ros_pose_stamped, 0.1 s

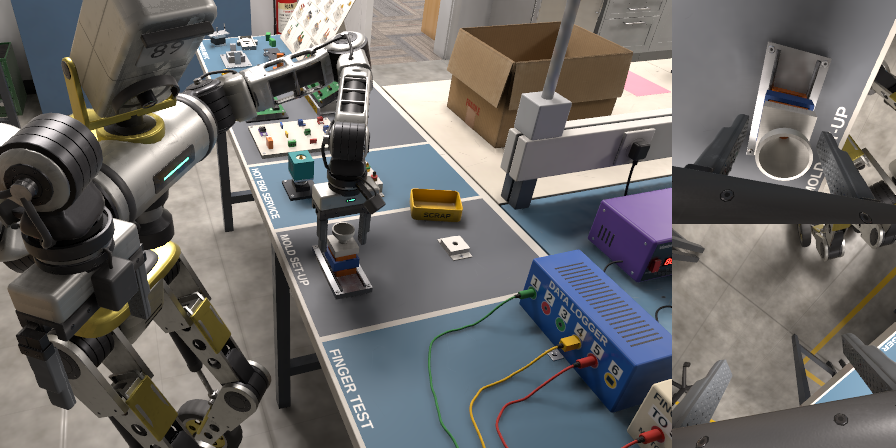R 268 -380 288, 0 0 -100, 0 100 0, 110. L 359 137 74, 0 0 -100, -78 -62 0, 68. Base. Camera 588 -675 723, -23 78 -59, 95 32 4
right_pose: {position: {x: 0.2681, y: -0.3805, z: 0.2876}, orientation: {x: 0.001, y: -1.000, z: 0.000, w: 0.000}}
right_gripper: {position: 0.1100}
left_pose: {position: {x: 0.3589, y: 0.1374, z: 0.0741}, orientation: {x: 0.900, y: -0.436, z: -0.002, w: 0.001}}
left_gripper: {position: 0.0683}
base: {forward: 0.0000, left: 0.0000, turn_left: 0.000}

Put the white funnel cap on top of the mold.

left_pose: {position: {x: 0.3590, y: 0.1374, z: 0.0767}, orientation: {x: 0.900, y: -0.436, z: -0.002, w: 0.001}}
base: {forward: -0.0001, left: 0.0000, turn_left: 0.000}
